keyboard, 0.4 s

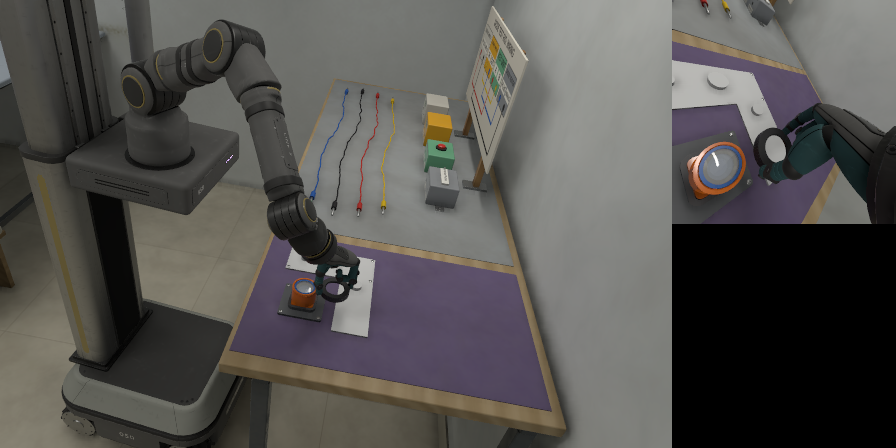R 82 633 677, 0 100 0, 93 0 36, 35, tips 13 5 105, 13 68 105, 6 37 55. Base. Camera 701, 7 58 81, 99 -13 0

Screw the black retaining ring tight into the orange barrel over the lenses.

> a39 f6 w12 e2 x15 middle 0 1 -2
